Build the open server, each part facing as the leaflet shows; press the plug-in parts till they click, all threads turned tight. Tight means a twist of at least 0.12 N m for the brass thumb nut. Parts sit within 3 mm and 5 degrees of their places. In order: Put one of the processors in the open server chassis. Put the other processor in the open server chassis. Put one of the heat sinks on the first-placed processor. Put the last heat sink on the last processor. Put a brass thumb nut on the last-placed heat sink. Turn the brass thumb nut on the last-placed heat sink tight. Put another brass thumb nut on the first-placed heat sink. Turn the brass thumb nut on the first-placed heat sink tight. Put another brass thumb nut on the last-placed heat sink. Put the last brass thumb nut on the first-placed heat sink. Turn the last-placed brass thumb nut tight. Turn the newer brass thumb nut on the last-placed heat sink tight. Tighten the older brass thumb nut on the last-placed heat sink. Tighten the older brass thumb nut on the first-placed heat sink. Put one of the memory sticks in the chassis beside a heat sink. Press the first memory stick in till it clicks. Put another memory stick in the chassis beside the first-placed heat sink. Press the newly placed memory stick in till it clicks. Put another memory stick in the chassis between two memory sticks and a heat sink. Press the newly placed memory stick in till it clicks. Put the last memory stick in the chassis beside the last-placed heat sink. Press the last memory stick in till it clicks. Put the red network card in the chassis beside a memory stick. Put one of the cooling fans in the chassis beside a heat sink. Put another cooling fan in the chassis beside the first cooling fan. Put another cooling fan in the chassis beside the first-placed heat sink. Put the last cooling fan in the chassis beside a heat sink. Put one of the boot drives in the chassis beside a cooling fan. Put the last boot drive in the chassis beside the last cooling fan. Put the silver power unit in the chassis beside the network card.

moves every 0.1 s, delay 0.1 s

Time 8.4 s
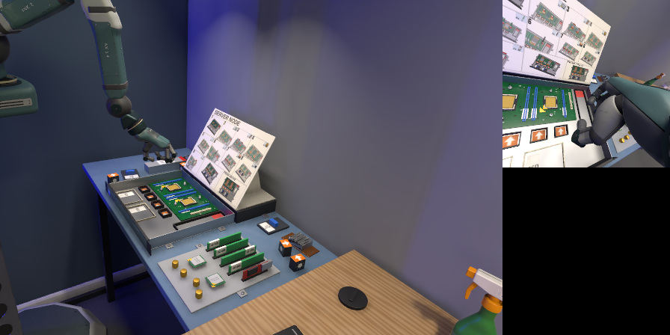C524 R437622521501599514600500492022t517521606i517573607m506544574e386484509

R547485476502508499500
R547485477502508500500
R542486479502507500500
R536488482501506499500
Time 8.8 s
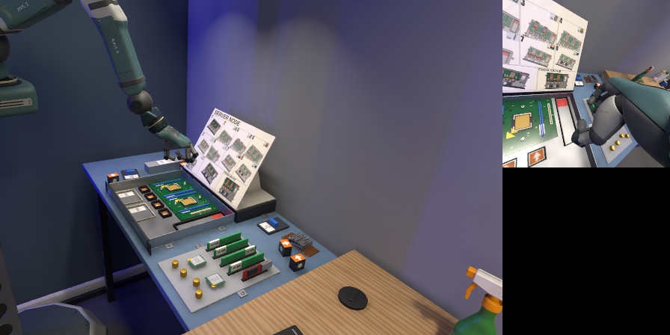C524 R457615511503599517598501479022t517521607i517573607m506544574e387485503

R524492488501504499500
R510497494
hold
hold
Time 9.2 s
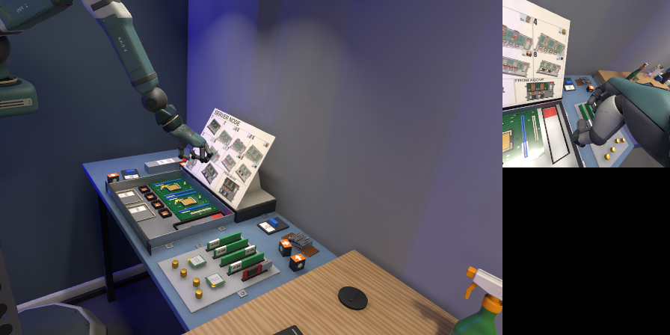C524 R465612507504598518597501475022t517521607i517573607m506544574e387486502

hold
R500502500
R500506500e500506500
R499512500e499513500
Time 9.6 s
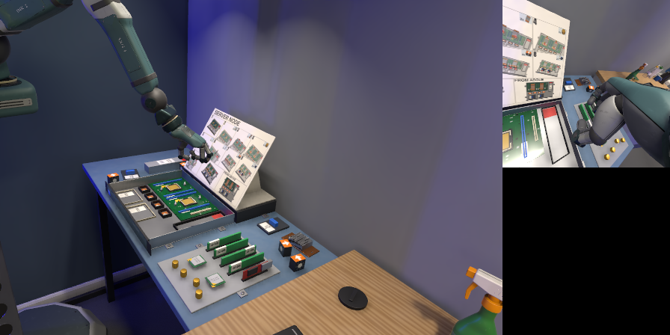C524 R465613507504598518597500475022t517521607i517573607m506544574e388488502

R499518500e499519500
R500523500e501523500
R500528500e503526500
R500526500e502524500
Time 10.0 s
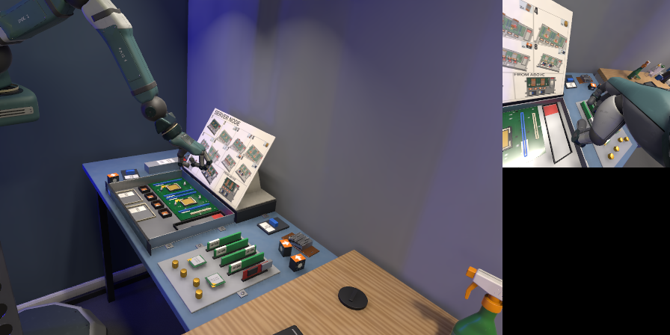C524 R465622506504598518597500475022t517521607i517573607m506544574e388497502

R500521500e500521500
R500519500e500520500
R500519500e500519500
R500520500e500520500
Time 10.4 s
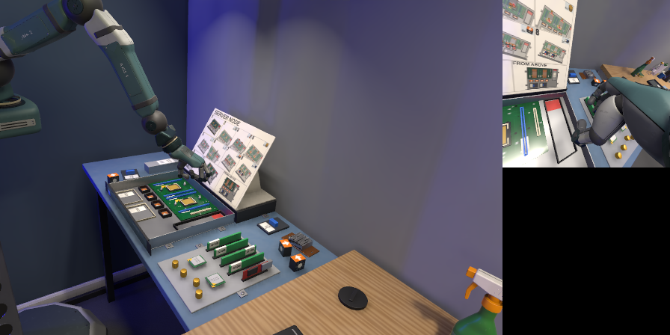C524 R465632506504598518597500475022t517521607i517573607m506544574e388506502

R500520500e500521500
R500520500e500521500
R500519500e500520500
R500519500e500519500
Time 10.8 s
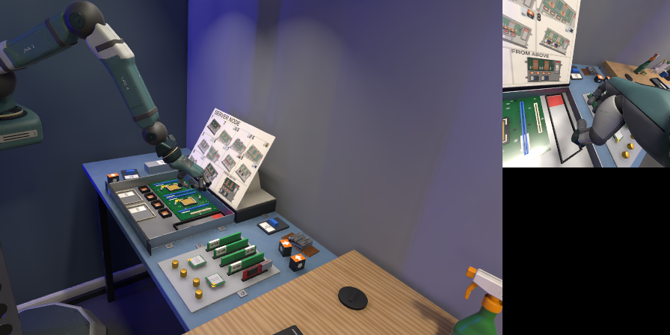C524 R465641506504598518597500475022t517521607i517573607m506544574e388515502

R500519500e500519500
R500519500e499519500
R500519500e499520500
R500517500e498518500
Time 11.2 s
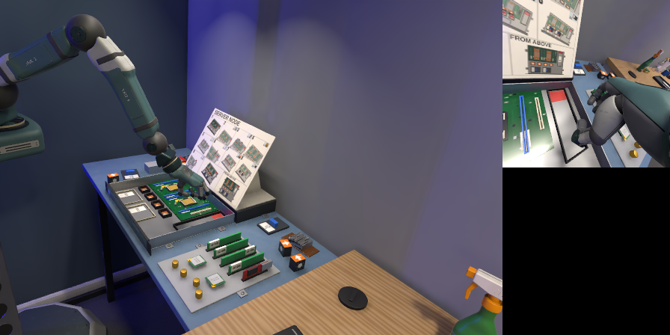C524 R465649506504598518597500475022t517521607i517573607m506544574e388523502

R500513500e497514500
hold
hold
hold
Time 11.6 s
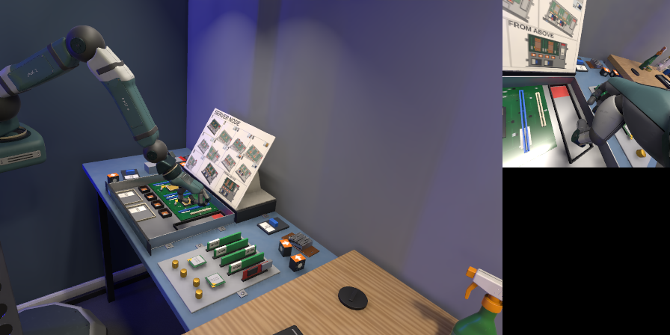C524 R465653506505598518597500475022t517521607i517573607m506544574e387527502

hold
hold
hold
B503500496
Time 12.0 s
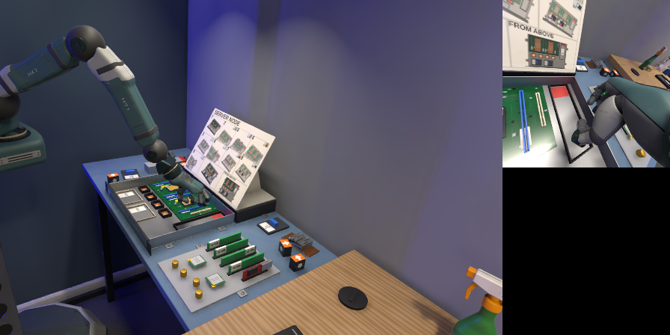C524 R465653506504598518597500475022t517521607i517573607m506544574e387527502

B509500486
R500501501 B517500473
R501502501 B525499460
R501501500 B533498449
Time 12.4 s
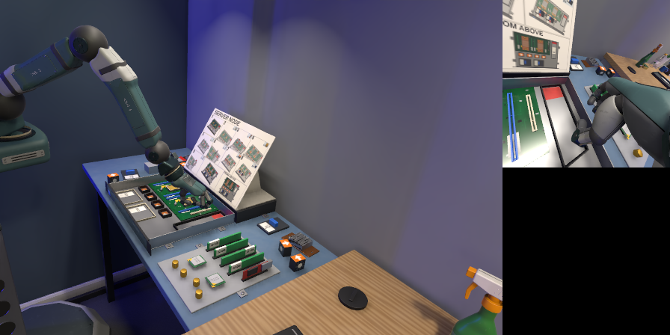C524 R469653500506598517595500468022t517521607i517573607m506544574e392527501

B539498440
B543497434
R500501499 B547497428
B549497424
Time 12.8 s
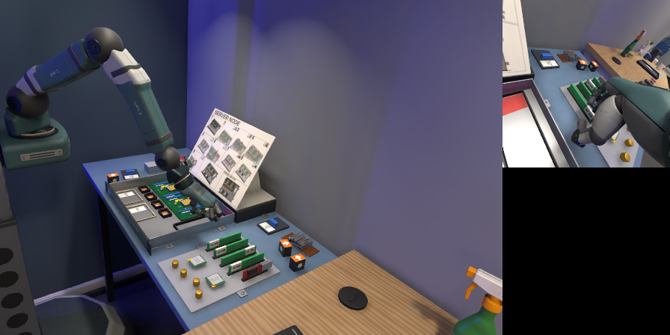C524 R482653478509598515585500448022t517521607i517573607m506544574e405527497

B550496423
B549496423
B547497428
B544497434
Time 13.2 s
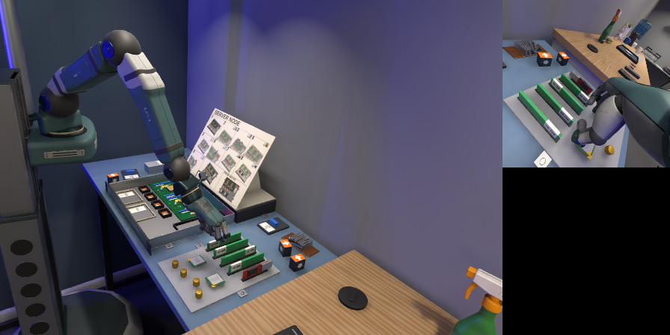C524 R489653457512598513573500432022t517521607i517573607m506544574e419527489

B539497440
B533498449
R500499500 B526499461
B519499473
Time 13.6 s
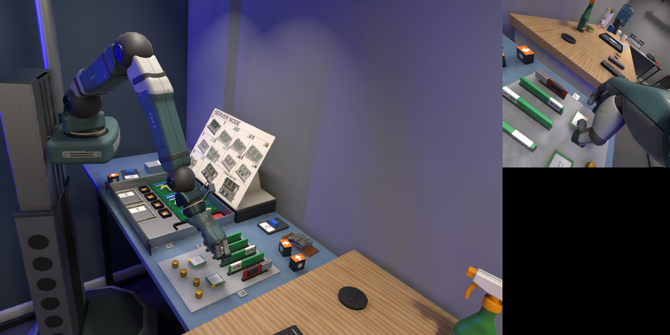C524 R491653439514598511561500421022t517521607i517573607m506544574e427527482

B510499484
R499500501
hold
hold
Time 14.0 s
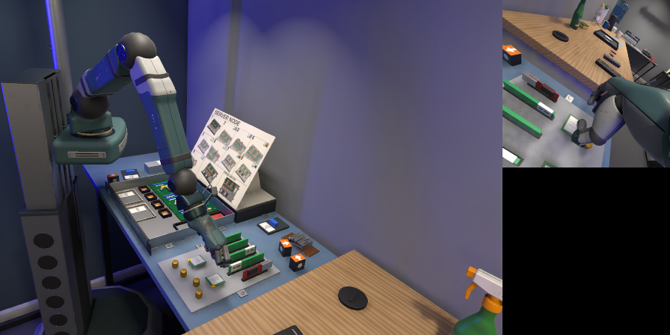C524 R491653437515598511559500419022t517521607i517573607m506544574e429527481

hold
hold
R500500500
hold
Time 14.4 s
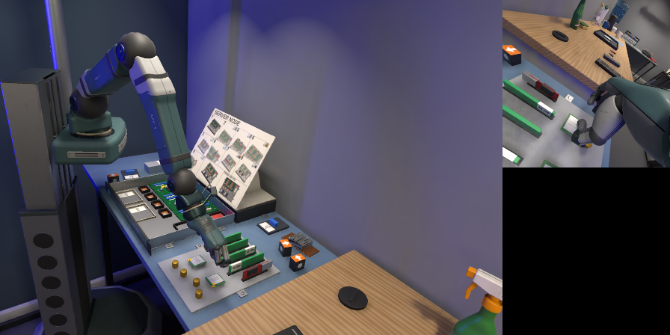C524 R491653436515598511559500419022t517521607i517573607m506544574e429527481

hold
R500513499 B500500500
R499526499
R499531498
R499528498
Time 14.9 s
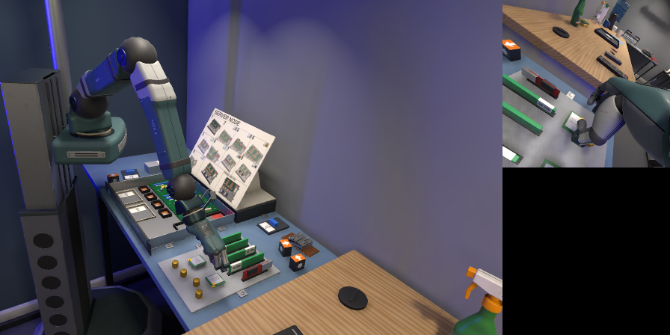C524 R491660436514598511559500419022t517521607i517573607m506544574e431534479

R499518499
hold
hold
hold
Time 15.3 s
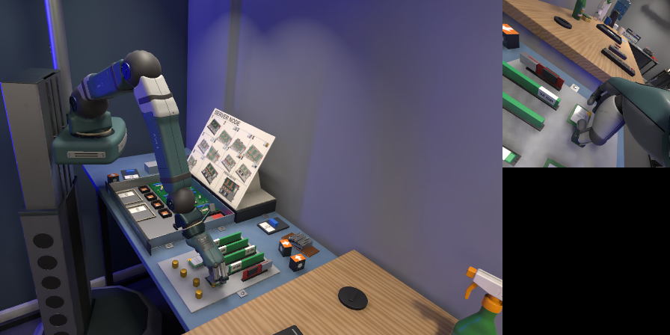C524 R491667436514598511559500419022t517521607i517573607m506544574e433537477

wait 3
R500503501
R500506501
R500506500
R500506500
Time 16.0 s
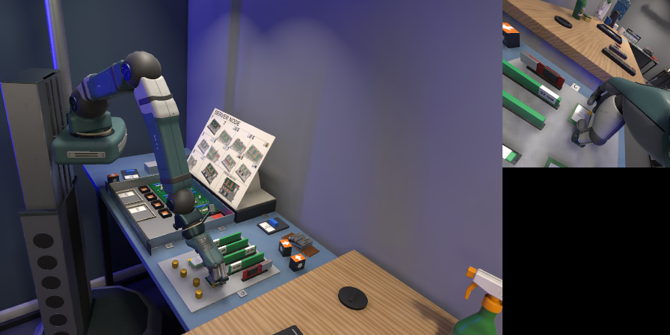C524 R491668436514598511559500419022t517521607i517573607m506544574e433539477

R500506500
R500505500
R500503500
hold
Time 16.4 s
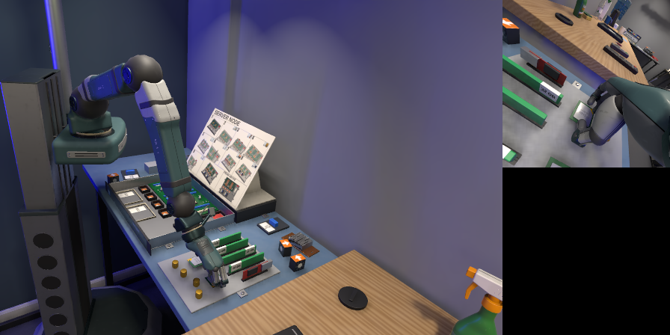C524 R491670436514598511559500419022t517521607i517573607m506544574e434540476

hold
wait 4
Rt501505500i501495500
hold
Ri500495500
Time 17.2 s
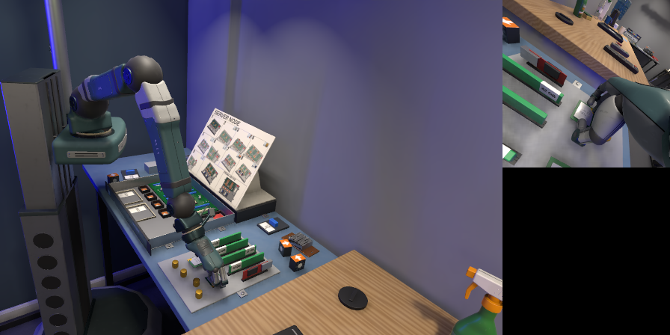C524 R491671436514598511559500419018t517524607i517570608m506544574e434540476

Rt500499500i500499500
Rt499502499i500497499m500500499
Rt500504498i501495498m500500497
R500499500t500505498
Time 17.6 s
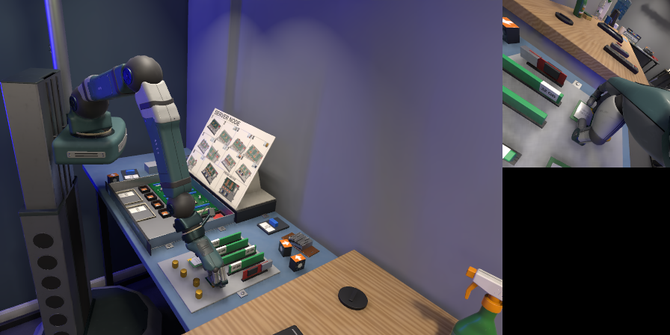C524 R491671436514598511559500419018t517523607i517570608m506544572e434540476

R500497500t500506498i501494498m500500497
R494492503m500500497
R485487508500500500500m500500497
R474482513500501500500m500500497
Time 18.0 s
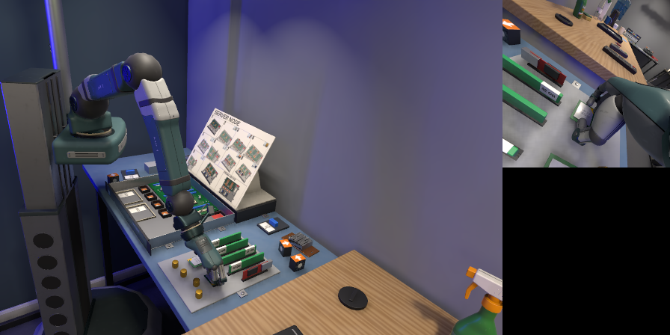C524 R488668438514598511559500419018t517523607i517570608m506544569e432537477

R467478517
R463476519500502500500m500500497
R462476520500502500500
R462476520500502500500m500500497
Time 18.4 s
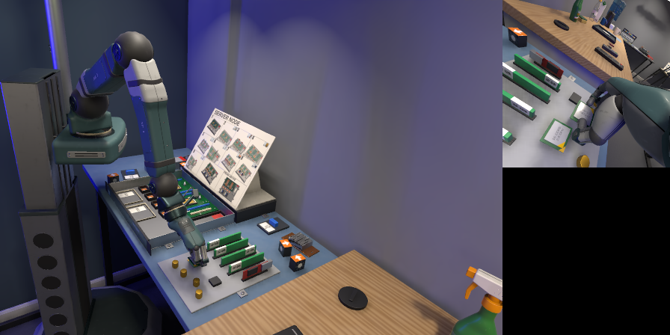C524 R471656447515598509556499417018t517523607i517570608m506544565e425523481

R462476520501502501500
R465478518501502501500
R470481515500502500500m500501499
R480487510
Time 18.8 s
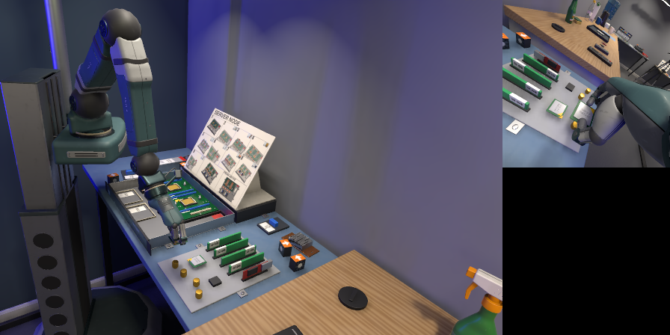C524 R459648454515598509554499416019t517523607i517570608m506544563e416512487

R491494505501501501500
hold
hold
hold
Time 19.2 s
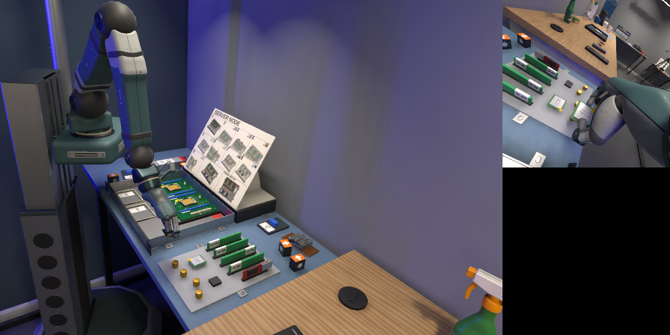C524 R456647455515598510553500415019t517523607i517570608m506545563e414510488

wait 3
B500500503
B500500510
R500500500 B500500522
B500500534
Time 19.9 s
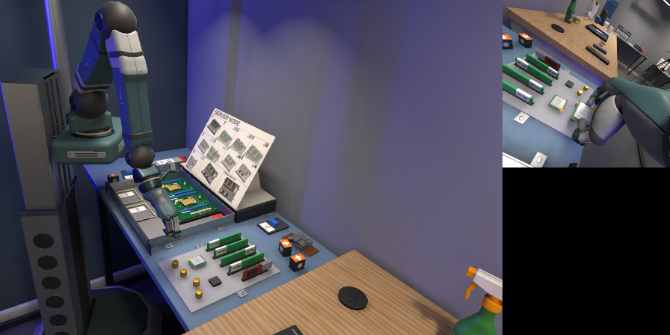C524 R458647457515598510555500416019t517523607i517570608m506545563e416510489

R500500501 B500500545
B500500554
B500500562
B500500569
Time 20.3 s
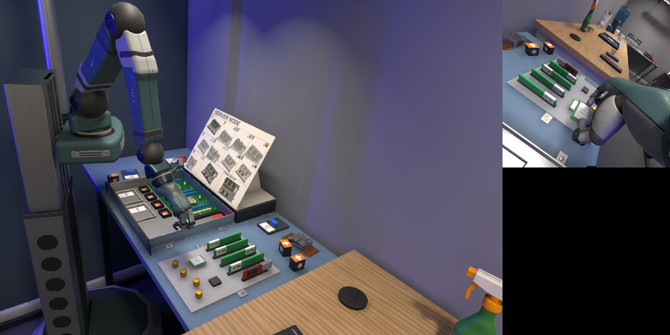C524 R468647474513598512568500427019t517523607i517570608m506545563e420510499

R501500501 B500500574
B500500577
B500500579
B500500579
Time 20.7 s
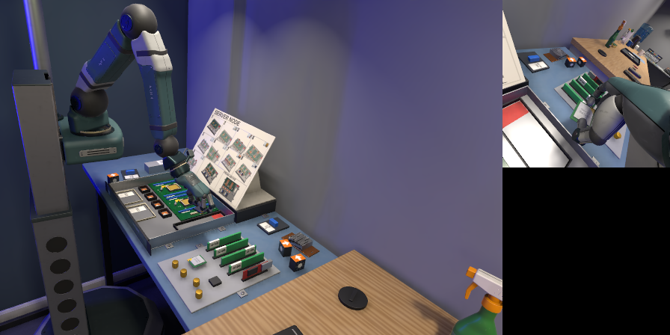C524 R475647497510598515581501442019t517523607i517570608m506545563e424510513

B500500577
B501500573
B501500568
R500500500 B500500560
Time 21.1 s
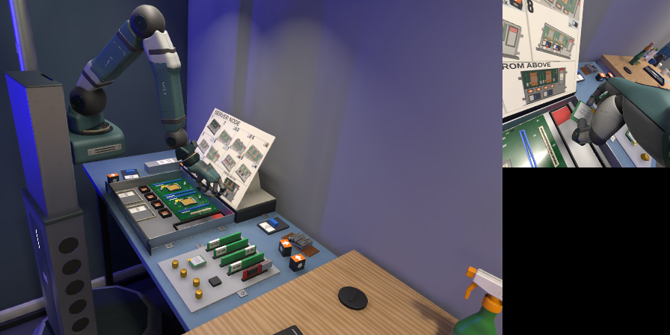C524 R479647523506598517592500461019t517523607i517570608m506545563e425510527

B500500552
B500500542
R500500500 B500500532
B500500520
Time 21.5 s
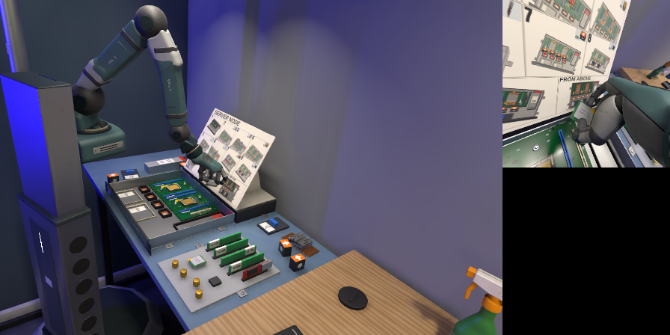C524 R477647541504598517597500475019t517523607i517570608m506545563e424510536

R500499499 B500500509
B496500507
B490500514
B482499526
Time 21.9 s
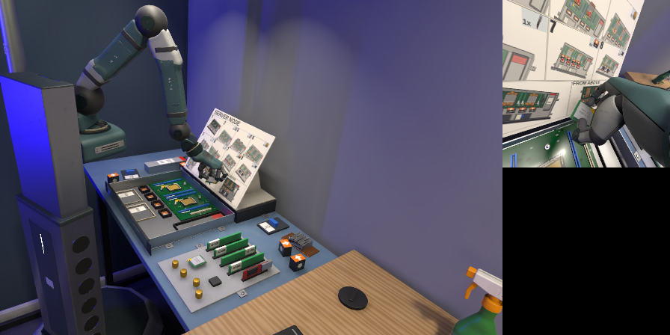C524 R476647544503598517598501480019t517523607i517570608m506545563e423510536

B474499538
R499500500 B466499547
B460498556
B455497565
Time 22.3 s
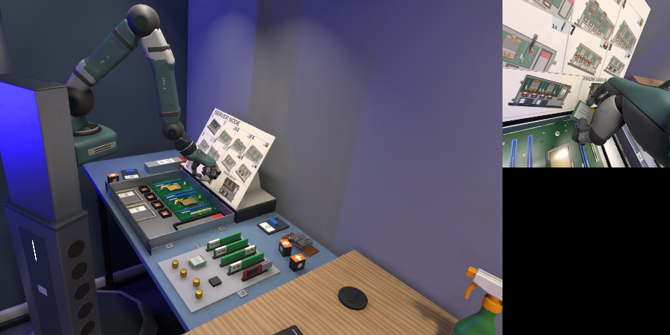C524 R467647547501598518600501491019t517523607i517570608m506545563e414510533

B452497571
R500499500500499499500 B449497573
B446496577
R500500501500500500500 B445496580
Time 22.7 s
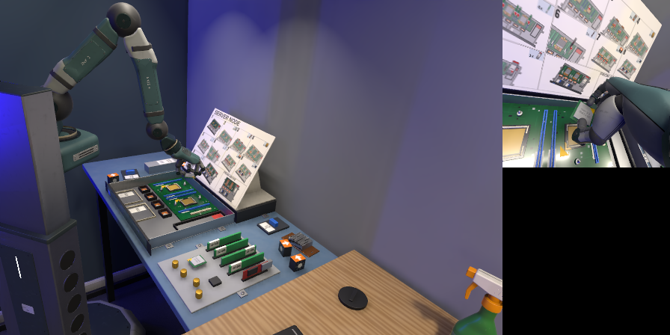C524 R447647551498598517599500516019t517523607i517570608m506545563e401510525

B447496578
B449496574
B452496570
R500500500 B456497563
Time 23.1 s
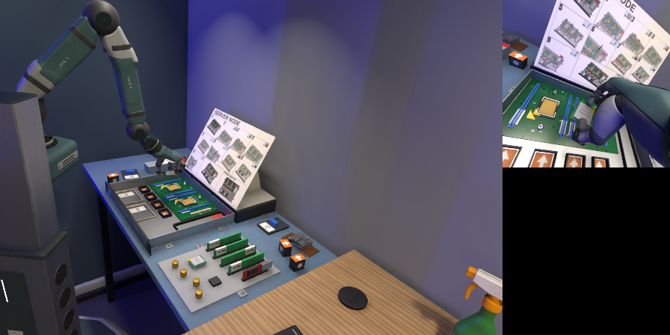C524 R430647551494598516593500536019t517523607i517570608m506545563e389510515

B461498554
B467498546
R501500501 B474498538
B482499526
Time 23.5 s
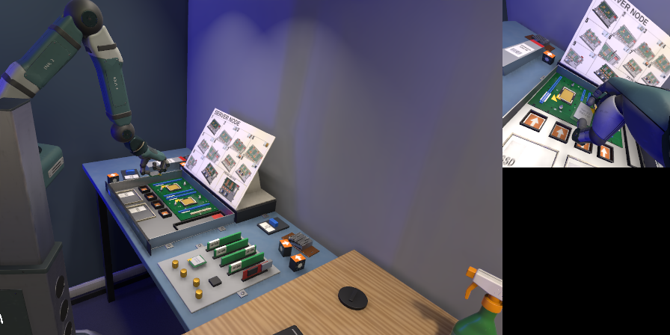C524 R418647548491598515586500550019t517523607i517570608m506545563e383510506

B490499513
R501501500
hold
hold
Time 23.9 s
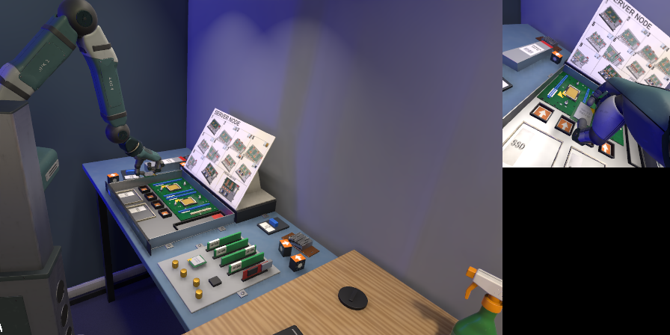C524 R416647546491598515585500553019t517523607i517570608m506545563e383510504

R500499500
hold
hold
hold
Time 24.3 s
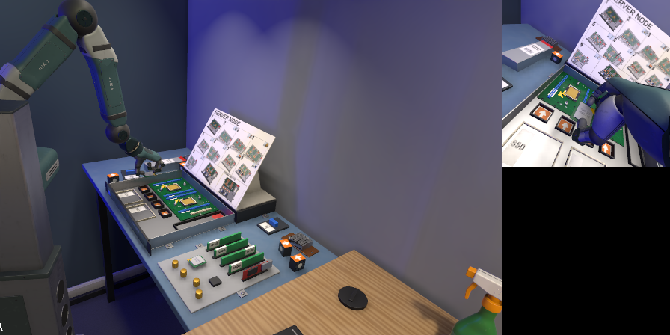C524 R415647546491598515585500553019t517523607i517570608m506545563e382510505

hold
hold
R501501503496494499500 B500500500
R502503506491488498500
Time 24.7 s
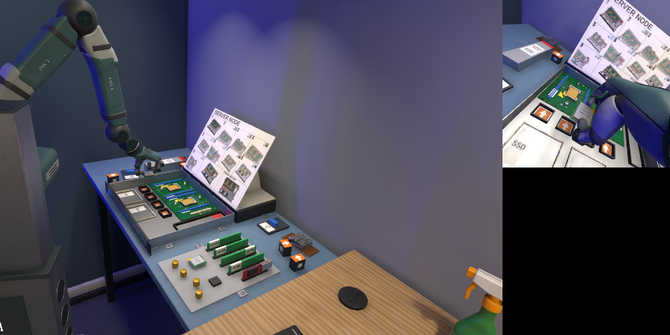C524 R415647547491599512583501556019t517523607i517570608m506545563e382510505

R504504508486482497500
R504505509484478496500
R504506510484476496500
R504506510484475497500
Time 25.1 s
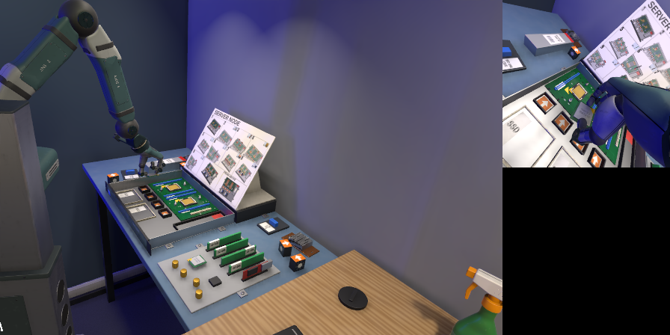C524 R418650550497599485559514579019t517523607i517570608m506545563e382512507

R504506510484475498500
R504506510485474498500
R504506510486473498500
R503507509486473499500
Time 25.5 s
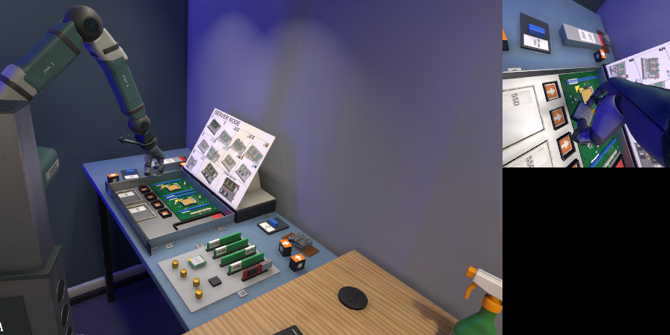C524 R420652552507594466530530590019t517523607i517570608m506545563e384516511

R503507509487473500500
R503506509488473500500
R503506509488473501500
R503507508489473502500
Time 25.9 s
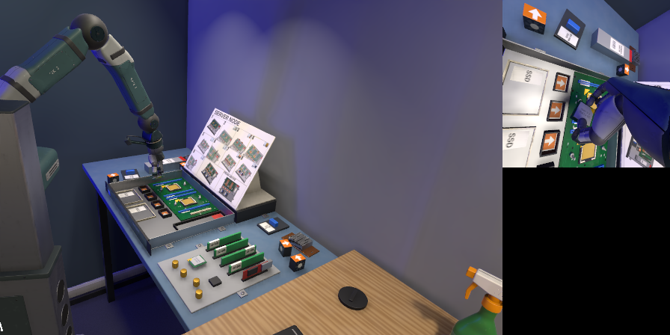C524 R422655556525585454488550586019t517523607i517570608m506545563e385522517

R503507508489473503500
R504506508490472503500
R504506507490472504500
R504507506491472505500
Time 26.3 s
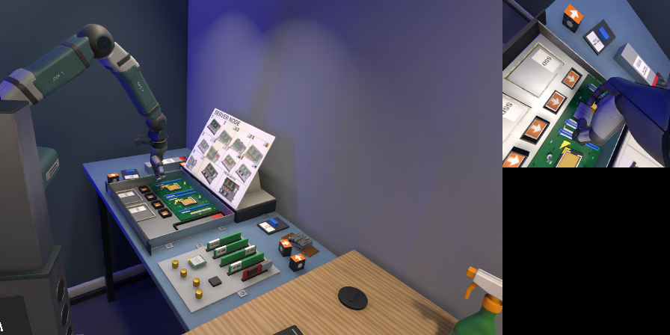C524 R425657559539580455453559565019t517523607i517570608m506545563e387529522

R504507506492472506500
R505506507492472506500
R505506507492472507500
R505506506493472508500
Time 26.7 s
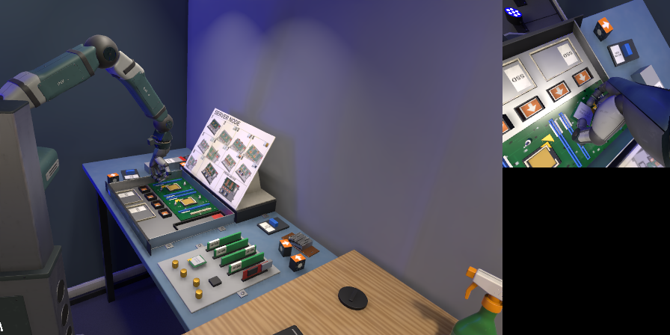C524 R427660562547580463428559537019t517523607i517570608m506545563e389537526

R505506506493472509500
R505506506494473510500
R506506507495473511500t501506499i501493497
R506505507495473512500
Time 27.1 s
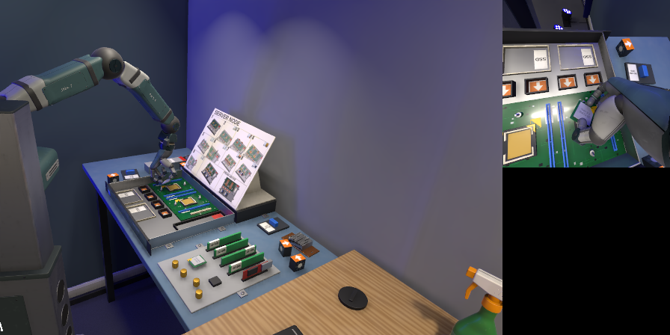C524 R429663565547585476412548499019t517523607i517570608m506545563e391546529

R506505507496473513500
R507506507497474514500
R507506507497475515500
R507506507498476516500
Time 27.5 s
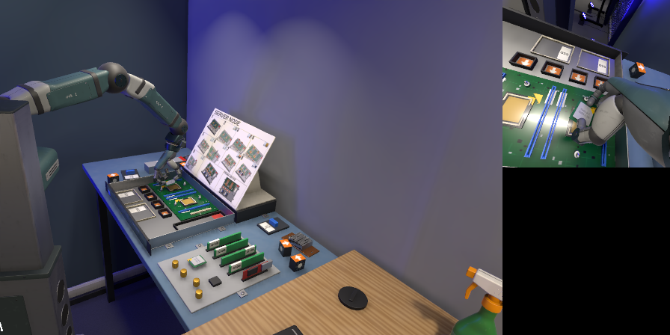C524 R432665568535593488412528462019t518523607i517569607m506545563e394558531

R505505506499480514500
R504504505500485511500
R502502503500492506500
hold
